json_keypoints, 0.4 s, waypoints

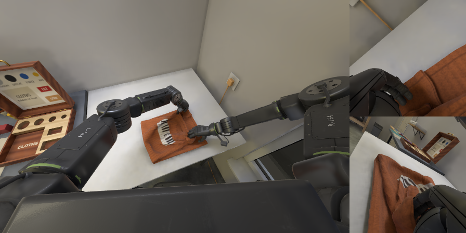R 373 -132 821, -8 25 -96, 23 95 22, 40, tips 13 13 104, 17 66 106, 3 66 105, -11 66 102, -23 68 92. L 571 -72 820, -6 18 -98, -50 85 19, 40, tips 12 -13 105, 18 -65 106, 3 -65 105, -11 -66 102, -23 -67 92. Base. Head -3 56. Camera 126 -5 1438, 55 -3 -83, -5 -100 0
{"right": {"points": [383.4, -161.9, 937.2, 366.3, -160.2, 814.7, 380.3, -103.6, 828.2], "thumb": [12.6, 13.2, 104.4], "index": [17.3, 65.8, 105.6], "middle": [3.3, 65.5, 105.3], "ring": [-10.6, 66.0, 102.4], "little": [-23.4, 67.8, 91.9]}, "left": {"points": [578.8, -93.5, 937.9, 556.2, -46.7, 825.7, 586.2, -97.3, 814.5], "thumb": [12.5, -12.6, 104.6], "index": [17.7, -65.1, 105.5], "middle": [3.1, -65.1, 105.4], "ring": [-10.6, -66.0, 102.3], "little": [-23.0, -66.9, 92.2]}, "base": [0.0, 0.0, 0.000], "head": [-0.052, 0.980]}

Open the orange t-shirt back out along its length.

{"right": {"points": [376.9, -145.1, 965.9, 361.7, -156.9, 843.6, 380.9, -99.5, 850.8], "thumb": [12.6, 12.7, 104.5], "index": [17.2, 65.9, 105.6], "middle": [3.4, 65.5, 105.2], "ring": [-10.2, 66.4, 102.2], "little": [-23.3, 67.8, 91.8]}, "left": {"points": [571.0, -74.2, 967.1, 552.5, -43.6, 848.8, 584.9, -93.2, 845.7], "thumb": [12.6, -12.4, 104.7], "index": [17.6, -65.1, 105.5], "middle": [3.0, -65.3, 105.5], "little": [-23.2, -66.3, 92.1]}}
